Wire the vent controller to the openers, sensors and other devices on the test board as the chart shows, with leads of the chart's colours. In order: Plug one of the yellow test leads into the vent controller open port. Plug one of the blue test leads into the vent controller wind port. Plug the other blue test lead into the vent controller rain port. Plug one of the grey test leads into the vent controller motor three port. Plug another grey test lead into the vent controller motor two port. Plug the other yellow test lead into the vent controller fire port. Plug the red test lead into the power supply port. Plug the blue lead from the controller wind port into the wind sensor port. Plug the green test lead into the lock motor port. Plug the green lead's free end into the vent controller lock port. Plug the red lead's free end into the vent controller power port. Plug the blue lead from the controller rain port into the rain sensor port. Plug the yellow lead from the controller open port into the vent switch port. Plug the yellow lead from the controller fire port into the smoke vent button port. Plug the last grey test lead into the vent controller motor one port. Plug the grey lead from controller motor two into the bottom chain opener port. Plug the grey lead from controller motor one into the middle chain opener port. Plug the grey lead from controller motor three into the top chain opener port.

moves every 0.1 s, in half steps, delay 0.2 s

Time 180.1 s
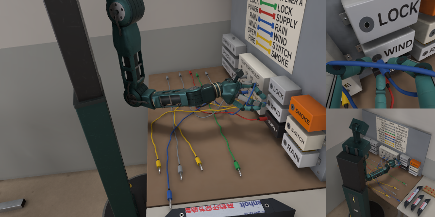C531 R580619439590535473456561434028t500475653i519511652m482511652e461613471

R494502495501488484500t500498501i499500500m499501501
Rt500493503i503502502m495503503
hold
Rt500498501i501501501m499501501
Rt500504499i496498498m505497498
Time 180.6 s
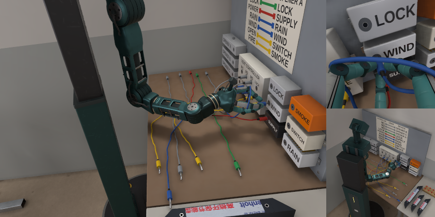C531 R578619437597520486476567430017t500482651i514508651m486508650e464613470

Rt500508497i491495496m510495496
Rt500508497i490494495m510494495
Rt500506498m508495496
R507500501t500507497i489493494m511494494
R514500502t500509496i486492492m513492493
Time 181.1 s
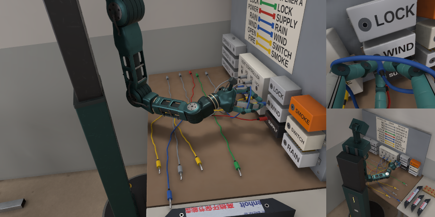C531 R578619437597520486476567430012t500485650i512507650m488507650e464613470

R520500502t500511495i483490490m516491491
R526500502t500512494i481489488m518490489
R531500502t500514493i479488486m520488487
R535500500t500515492i478487485m521488486
hold
